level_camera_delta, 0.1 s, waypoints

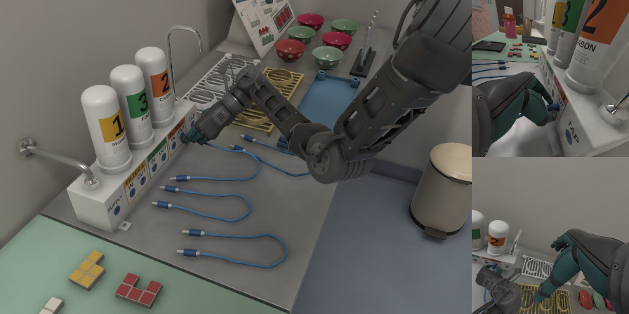R 28 331 964, -10 100 -1, -77 -7 63, 96, tips 15 -12 123, 21 106 124, 4 106 125, -13 107 122. L -126 682 875, -63 74 25, 37 0 93, 7, tips 14 -33 123, 16 -66 126, 7 -45 62, -10 -43 55. Base. Camera 737, 0 65 76, 100 0 0

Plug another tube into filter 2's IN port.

L500499499500500502501t500503501i500501500m500501505r500502504 B500501500
